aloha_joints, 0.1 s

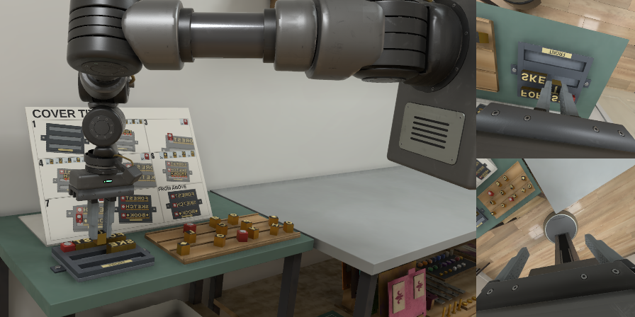R joints 140 3 -89 115 -67 46 -147, 317 8 451, 0 0 -100, 0 -100 0, 110. L joints 80 72 -101 88 -70 -2 122, 425 580 64, 0 0 -100, -28 96 0, 17. Torso joints 798. Camera -509 710 430, 90 -39 -21, -37 -92 10
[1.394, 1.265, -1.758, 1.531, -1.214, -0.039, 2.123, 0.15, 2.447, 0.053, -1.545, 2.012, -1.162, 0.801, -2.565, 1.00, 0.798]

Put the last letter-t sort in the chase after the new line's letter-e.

[1.354, 1.251, -1.764, 1.495, -1.172, -0.041, 2.125, 0.00, 2.447, 0.053, -1.545, 2.012, -1.162, 0.801, -2.565, 1.00, 0.798]
